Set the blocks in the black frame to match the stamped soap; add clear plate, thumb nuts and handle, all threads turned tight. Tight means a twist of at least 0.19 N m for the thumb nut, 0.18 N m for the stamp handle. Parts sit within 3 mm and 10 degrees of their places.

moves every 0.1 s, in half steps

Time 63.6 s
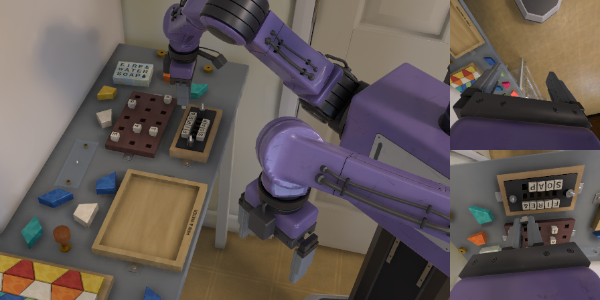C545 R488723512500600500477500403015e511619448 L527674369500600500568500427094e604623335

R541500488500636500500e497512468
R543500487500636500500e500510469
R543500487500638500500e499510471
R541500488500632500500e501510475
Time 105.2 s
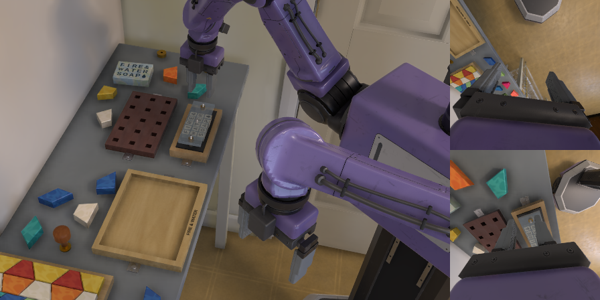C545 R497721523500600499591500459038e520610465 L527674369500600500568500427094e604623334

R515508649502538499500e447554587
R514516648502540499500e451566594
R516532647502540499500e457576602
R515546640503538501500e463588599
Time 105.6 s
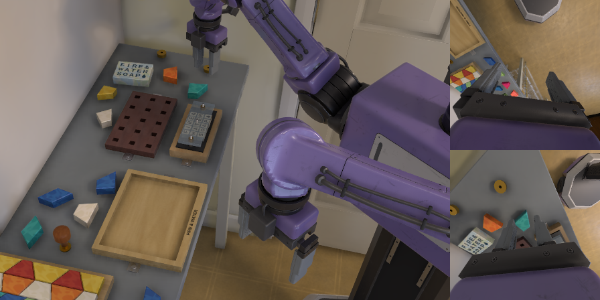C545 R500724549501600499579499438038e511621481 L527674369500600500568500427094e604623334

R513554614501530502500e469586585
R508554583503522501500
R506540546
R501528520
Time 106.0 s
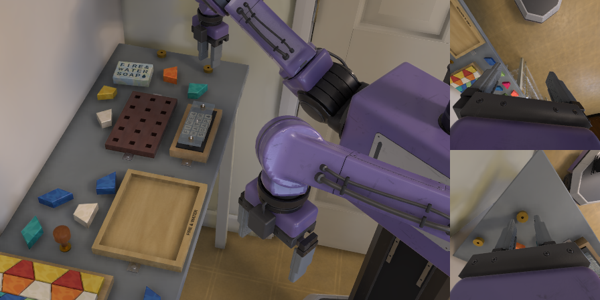C545 R502733566501600499569499427038e507634494 L527674370500600500568500427094e604623334

hold
hold
hold
R498506501
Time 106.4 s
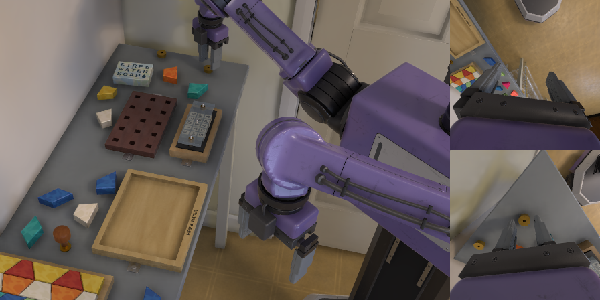C545 R501734566500600500568500427038e507635495 L527674369500600500568500427094e604623334

R497510499
R497520499
R497524499
R500526500
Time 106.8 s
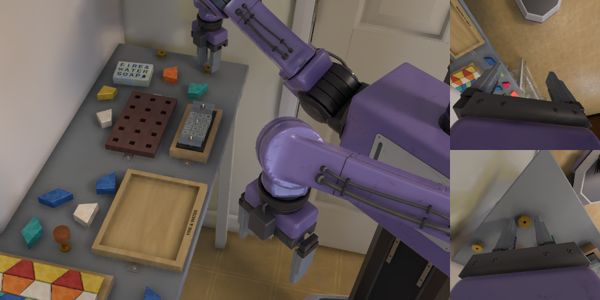C545 R501737566500600500568500427038e506636496 L527674369500600500568500427094e604623334

R500520500
hold
R500502500500500500462
hold
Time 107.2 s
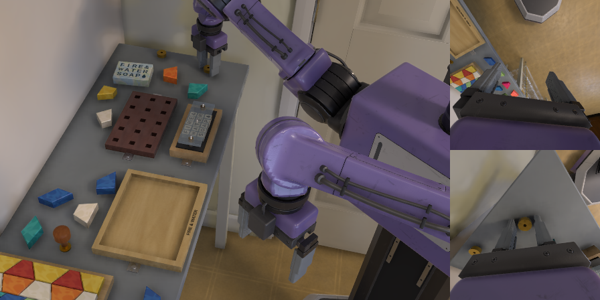C545 R501740566500600500568500427030e506638497 L527674369500600500568500427094e604623334

hold
R500500500
hold
R500494500
R500486500
R502468499
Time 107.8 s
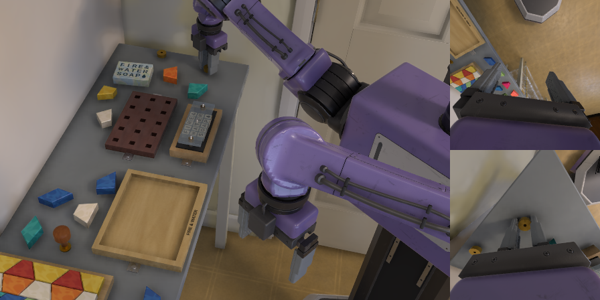C545 R501739566500600500568500427025e506637497 L527674369500600500568500427094e604623334

R501454493498496501500
R499436471498482501500
R497428441500462500500
R496426403500436500500e511426407
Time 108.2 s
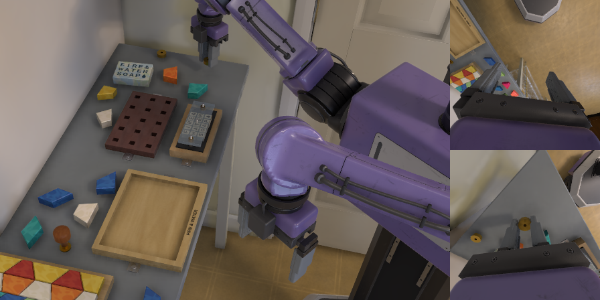C545 R501730563500600500575500434025e508630491 L527674370500600500568500427094e604623334

R493434371500416500500
R492452352497404499500
R493468344499400498500
R495484348499400498500e547442393
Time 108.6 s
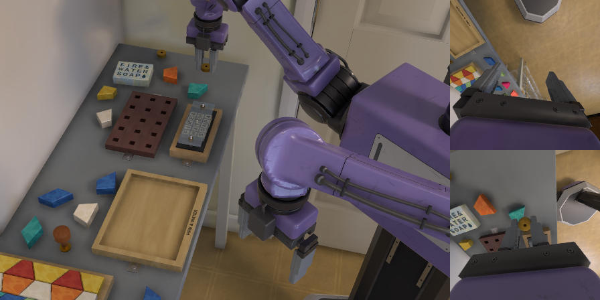C545 R499720539500600501598500481025e513617471 L527674369500600500568500427094e604623335

R493494358499404498500e549454406
R496502386497422499500e539468431
R496508417497444499500
R498508456497470499500
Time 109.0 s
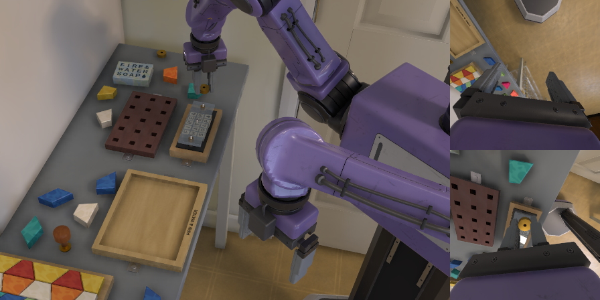C545 R499720518500600501596500530025e520610457 L527674369500600500568500427094e604623334

R499504480
hold
hold
R500500500
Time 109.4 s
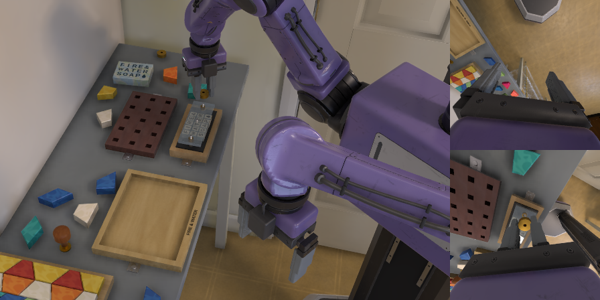C545 R499720515500600500594500535025e521610456 L527674369500600500568500427094e604623334

R500500500501502502500
R500502500501520502500
R500504500500544500500
R500512500500570500500
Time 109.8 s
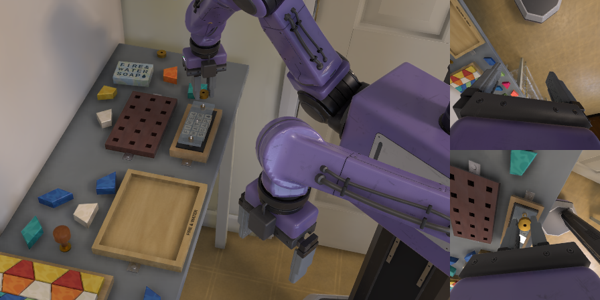C545 R499720515500600500597500525025e520610456 L527674369500600500568500427094e604623334

R500522500500582500500e470524488
R500526500500566500500
R500522500500538500500
R500514500
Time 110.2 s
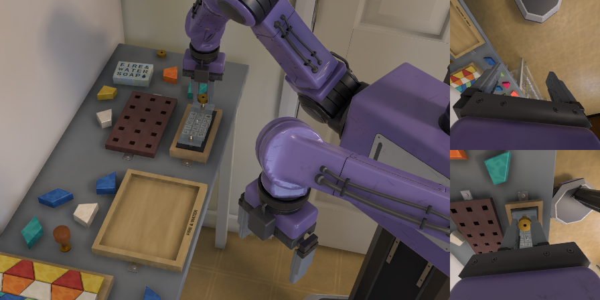C545 R498724515500600500599500485025e516614455 L527674369500600500568500427094e604623334

R500510500
R502510499
R502510499500500500500
R500510500
